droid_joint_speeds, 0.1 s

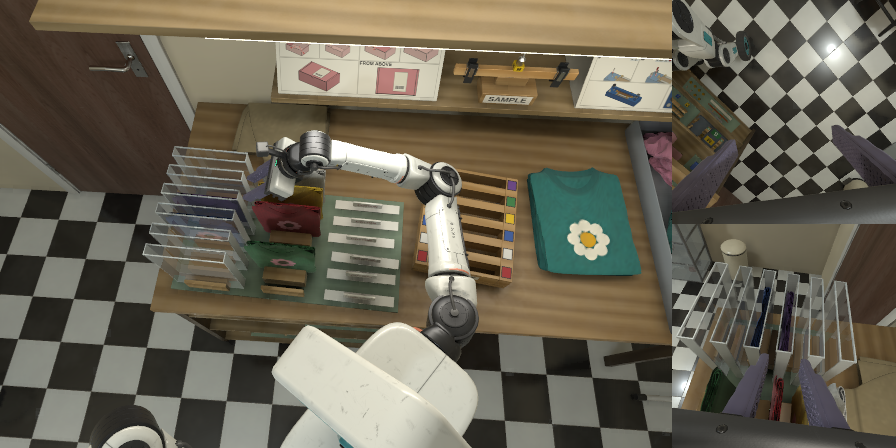R joints 81 52 -58 98 -98 76 7, 599 -207 303, 52 38 -77, 58 -81 0, 42. L joints 129 -3 84 104 55 91 81, 259 529 332, 8 -6 -100, -7 100 -6, 128. Torso joints 392. Base. Camera 109 22 1253, 26 -29 -92, -74 -67 -1

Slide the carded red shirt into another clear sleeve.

[-0.14, 0.24, 0.04, 0.23, 0.04, -0.08, 0.00, 0.67, 0.01, -0.01, -0.01, 0.01, -0.01, 0.00, -0.01, 0.00, 0.000, 0.000, 0.000, 0.00]
